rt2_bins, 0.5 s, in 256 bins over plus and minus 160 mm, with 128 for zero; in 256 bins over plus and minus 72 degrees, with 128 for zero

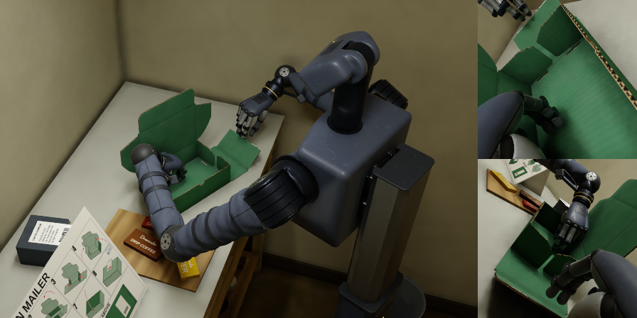R 505 -246 65, 6 37 -93, 13 92 37, 23, tips 15 27 124, 24 65 126, 6 66 125, -10 40 66, -21 39 60. L 563 53 18, 15 -2 -99, 1 100 -1, 59, tips 15 -9 125, 24 -83 125, 6 -84 125, -10 -40 66, -22 -38 59. Base. Camera -499 1075 1486, 45 -58 -68, -76 -64 4

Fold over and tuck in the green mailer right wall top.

0 129 143 116 128 128 128 214 128 126 128 128 124 128 128 126 128 128 128 129 128 128 129 128 128 128 128 128 128 99 128 128 128 128 128 128 128 128 128 128 128 128 128 128 128 128 128 128
